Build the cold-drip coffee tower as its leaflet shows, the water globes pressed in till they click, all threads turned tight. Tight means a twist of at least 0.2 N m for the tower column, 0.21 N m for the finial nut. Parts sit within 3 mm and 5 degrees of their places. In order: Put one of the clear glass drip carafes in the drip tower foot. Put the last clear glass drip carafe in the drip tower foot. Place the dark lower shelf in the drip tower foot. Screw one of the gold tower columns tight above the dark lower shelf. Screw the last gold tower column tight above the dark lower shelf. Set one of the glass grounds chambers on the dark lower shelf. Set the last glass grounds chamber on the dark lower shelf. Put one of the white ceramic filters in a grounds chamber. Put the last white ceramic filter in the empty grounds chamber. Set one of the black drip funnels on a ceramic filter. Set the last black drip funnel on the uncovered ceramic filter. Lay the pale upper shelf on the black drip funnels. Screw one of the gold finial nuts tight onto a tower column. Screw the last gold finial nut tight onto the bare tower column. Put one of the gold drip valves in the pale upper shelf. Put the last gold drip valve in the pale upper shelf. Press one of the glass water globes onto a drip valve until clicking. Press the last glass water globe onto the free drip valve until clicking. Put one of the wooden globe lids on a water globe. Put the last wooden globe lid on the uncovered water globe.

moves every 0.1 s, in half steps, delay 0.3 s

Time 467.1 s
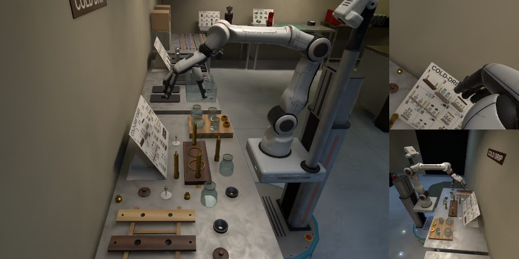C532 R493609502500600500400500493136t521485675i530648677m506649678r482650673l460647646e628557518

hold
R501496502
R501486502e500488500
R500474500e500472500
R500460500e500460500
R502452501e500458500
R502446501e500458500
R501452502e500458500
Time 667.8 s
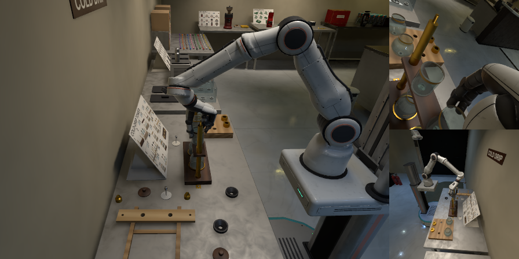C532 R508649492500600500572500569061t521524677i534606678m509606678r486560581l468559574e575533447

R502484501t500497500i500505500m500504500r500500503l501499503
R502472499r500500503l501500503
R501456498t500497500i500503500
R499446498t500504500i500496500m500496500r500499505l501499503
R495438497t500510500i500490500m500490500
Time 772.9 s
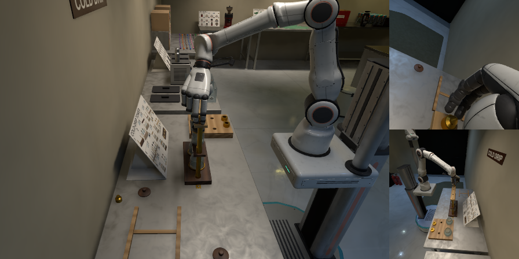C532 R510620473500600501478500402031t521539676i534591678m508592678r486557594l470555584e604518476

Rt501517495i499491497m500491496r500500496l500500497
Rt502519494i498490497m500490496l501500496
R502498499500520500500t502523492i498488496m500488495r500500496l501501496
R504498499500558500500t502525490i498487495m499486494r500500496l501501496
R504496499501584502500t502522492i498489496m499488495r500500496
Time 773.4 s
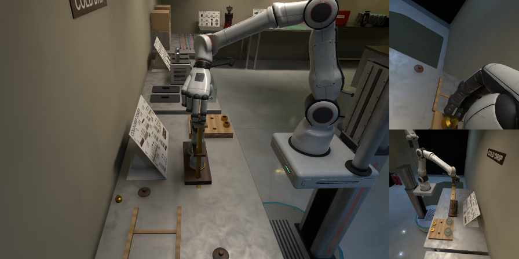C532 R510621473500600500479500402019t522547676i534587677m509588677r486557592l470556583e603518476

R504496499501586502500t503525491i498488496m499486495r500501496l500501497
R504496499501582502500t503528490i497486496m500485494r500501496l500501497
R504496499501570504500t504530489i497485495m500484493r499501496l500501497
R504496501501554504500r499501496l500501497
R504498501502544501500l500501497
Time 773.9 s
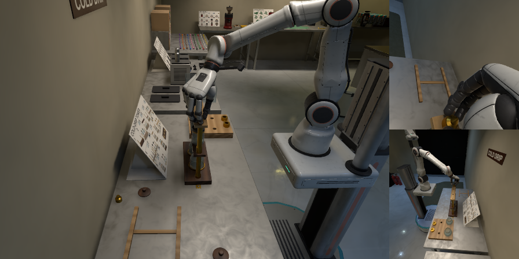C532 R510621472501600500432501426017t521548675i534585677m508587677r486557586l470557578e618515471

R502498501502542501500
R502498501502542501500m498482492r500502499l500501498
R504498501502540501500
R504498501502536501500
R502498501502534501500t503528489m500483492r499502499
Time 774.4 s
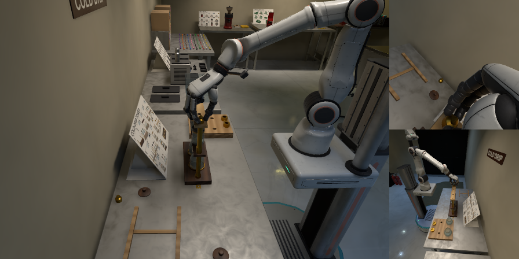C532 R510621472501600500405501470016t522549675i533585678m509588678r486558581l469559573e632515467

R502498501500534500500
R504498501500532500500
R504500501502532499500
R504500501502534499500
R504498501502538499500
